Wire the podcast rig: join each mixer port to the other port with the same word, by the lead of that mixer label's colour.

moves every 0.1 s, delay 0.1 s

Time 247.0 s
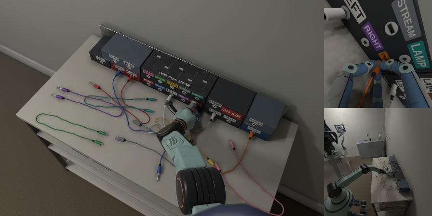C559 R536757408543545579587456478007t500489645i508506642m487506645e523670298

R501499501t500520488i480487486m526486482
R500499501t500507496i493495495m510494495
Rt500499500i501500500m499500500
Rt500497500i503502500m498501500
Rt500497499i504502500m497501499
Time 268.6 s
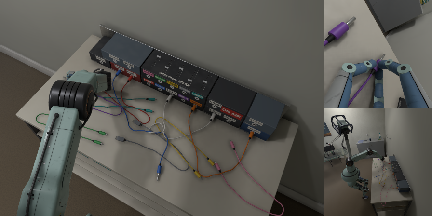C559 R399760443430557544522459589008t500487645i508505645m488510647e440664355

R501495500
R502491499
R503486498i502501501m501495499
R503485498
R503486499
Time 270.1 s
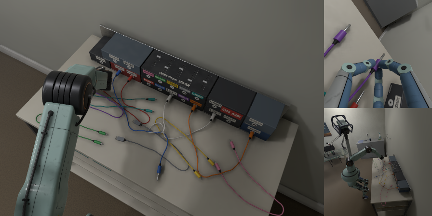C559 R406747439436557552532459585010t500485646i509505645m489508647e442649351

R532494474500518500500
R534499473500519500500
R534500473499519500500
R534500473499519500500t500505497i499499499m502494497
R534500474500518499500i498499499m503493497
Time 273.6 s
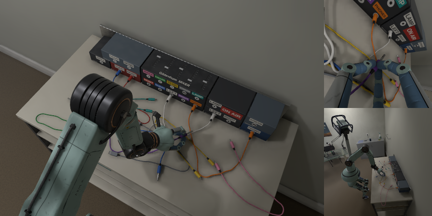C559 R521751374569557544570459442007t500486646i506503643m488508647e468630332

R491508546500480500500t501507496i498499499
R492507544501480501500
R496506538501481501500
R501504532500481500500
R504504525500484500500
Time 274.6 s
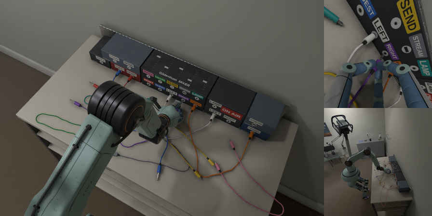C559 R518756405539557572590459483006t500487645i505503642m488508647e475640335

hold
Rt500502499i503502502m502495498
hold
R501500500t500503499
R502499501m503496498
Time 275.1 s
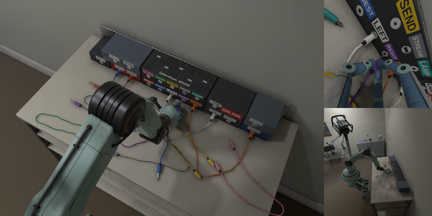C559 R518756406539557572590459483009t500485646i508505645m487508647e475640335

R503499503
R503500505500501499500
R503501506500502499500
R502502506501502500500
R500503504
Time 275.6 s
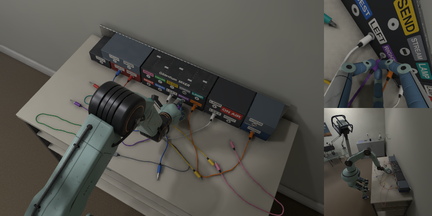C559 R520756408541556572589459482010t500485646i508505645m488508647e475641335

R499503503
hold
R500501501t500504498i499499499m504495497
Rt500505498i498499499m505495497
Rm506494497
R500501501501500499500i498499499m504495498
R500502500503500498500t500501499i501500500m501498499
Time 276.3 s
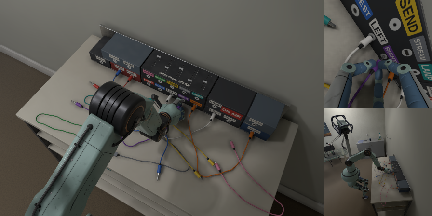C559 R520757408541556572589459481008t500486646i507504644m488509647e475642336

R500504500505499497500t500498500i502501501m499500500
R500506499506498496500i503502501m498500500
R500506498506498496500
R499504498504499497500
R500503499
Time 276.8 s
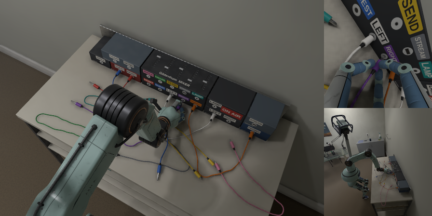C559 R520758408543547577587456479012t500485646i510505645m487510647e477647337

R500502500
Rt500503501i503502502m504496500
hold
Rt500501501m501499500
Rt500503498i495497498m506496496
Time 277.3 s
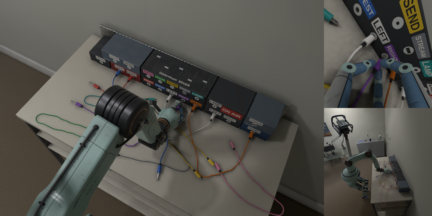C559 R519758408543545578587455478013t500486646i512507646m487509647e477648338

Rt500507496i490494495m510493494
hold
R500500500t500507497i490494495m510493495
Rt500508497i489494495m511492494
Rt500509496i488493494m512492493
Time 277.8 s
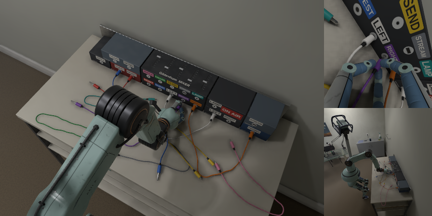C559 R520758408543545578587455478011t500487646i512507646m489508647e477648338

hold
hold
R501500500t500517491i478488486m522486485
R501499500t500527482i467481472m533480471
R501498500t500531478i463479465m537477464
R501499501
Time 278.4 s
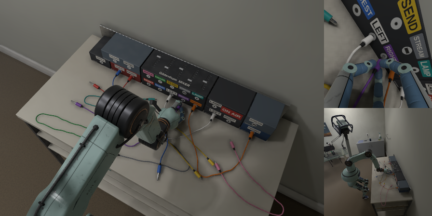C559 R520757408543545578587455478008t500488646i511505646m490508646e477648337

R502500502
R503501505
R505501508
R506501511
R507502513
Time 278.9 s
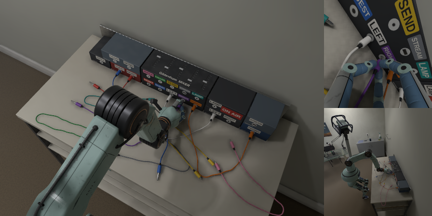C559 R521757409543545578587455478007t500488645i510505646m490508646e477648337

R507501512
R509501514
R509502516
R507502512
R505501508
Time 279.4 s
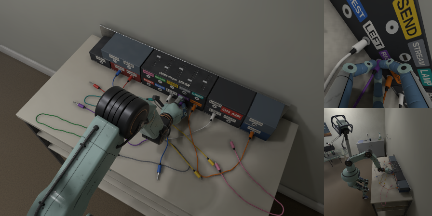C559 R522757413543545578587455478007t500488645i509505645m489507646e477649338

hold
hold
R503501504
R500501500
R500501499
R500500499t500523485i472484476m530482475
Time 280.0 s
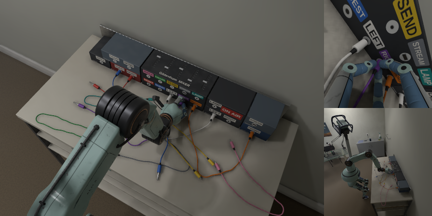C559 R522757413543545578587455478008t500488645i510505645m489507646e477649338

Rt500508496i489494494m511493494
Rt500499500i501500500m499500500
Rt500497500i503502500m497501500
Rt500495500i504503500m496502500
Rt500494500i506504500m494502499
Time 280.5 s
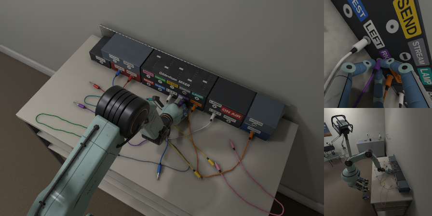C559 R522757412543545578587455478013t500485646i512507646m487509647e477649338

hold
R499500500i504502501m497501500
hold
Rt500499501
R500500500
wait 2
R499496497
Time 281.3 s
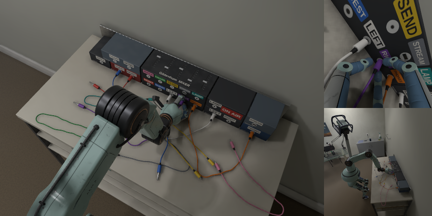C559 R522757412543546578587455478025t500479647i518510646m482511647e477649338

R497491495
R494484492500502500500
R491479492500504500500t500501500i499500500m501499500
R487479495499509501500t500505498i495497498m505497498
R484482498499514501500t500501500i499500500m501500500
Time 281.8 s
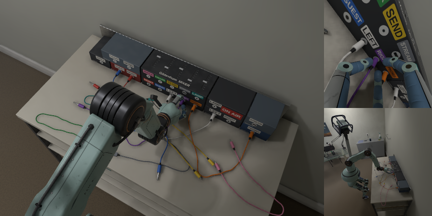C559 R520751409545546577586455476025t500479647i517510647m482510647e474642336

R481488501499517501500m501500500
R479494502498519501500t500499501
R477497503498520501500
R475499503498519501500
R475500503499519502500
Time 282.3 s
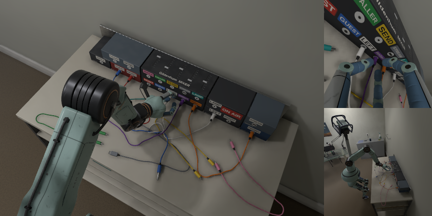C559 R510745409565548558576456451022t500481647i516510646m484510646e459635340

R476500503499520502500
R476501503499520501500
R476500503499520501500
R476500502499520502500
R476500502499520503500
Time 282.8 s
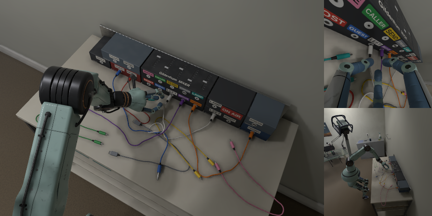C559 R497745409580551531555457428022t500481647i516510646m484510646e444639346

R476501502499520502500
R477500503500519502500
R477501503500519502500
R478502502500519502500
R481507502500517502500
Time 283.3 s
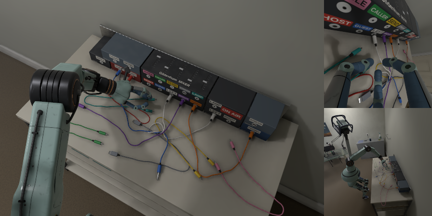C559 R484745410583555501528459413022t500481647i516510646m484510646e434647351

R486512502500514502500
R492513501500508501500
R496511500500504500500
R499506500
hold
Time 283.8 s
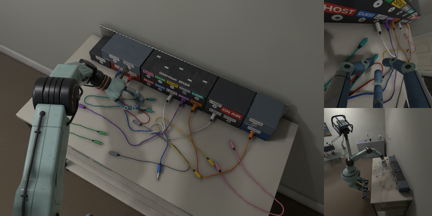C559 R478750410580557483510459409022t500481647i516510646m484510646e431659354

hold
hold
R500499501500501500500t500499499i501500500m499500500
R499499502500504500500
R499500503500507500500t500499500
R499500504500509500500
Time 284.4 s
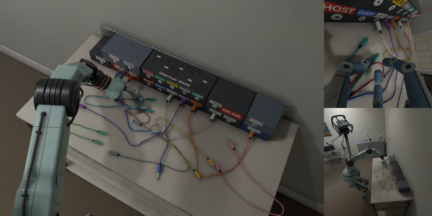C559 R477751410580557481507459409023t500480646i517510646m483510646e431661355

R499500505500511500500
R499500505500511500500
R499500504500508500500
R499500502500505500500
hold
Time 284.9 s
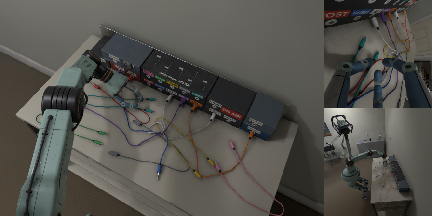C559 R477751412575558467491459409023t500480647i517510646m483510646e431674357

hold
R506502497
R512505493
R518509489
R521512488
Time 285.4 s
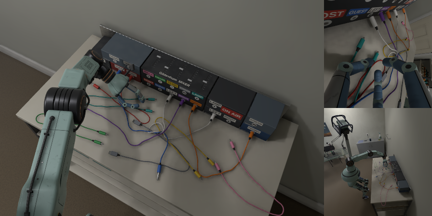C559 R479752411574557465489459409023t500480647i517510646m483510646e433674357

R517514491
R510514495
R504511498
R502508499t500505500i496498500m504498500
R501506500
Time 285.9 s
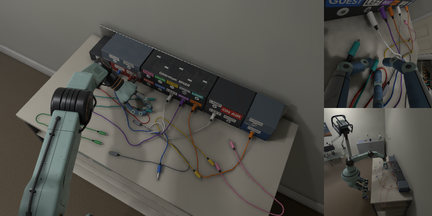C559 R486758407574557465489459409023t500480647i517510646m483510646e437675357

R501506500t500505500i496498500m502497501
Rt500504500i496497500m502496501
Rt500503501i496497500m501496501
Rt500499500i499499499m499497500
Rt500504498i495497497m504494497
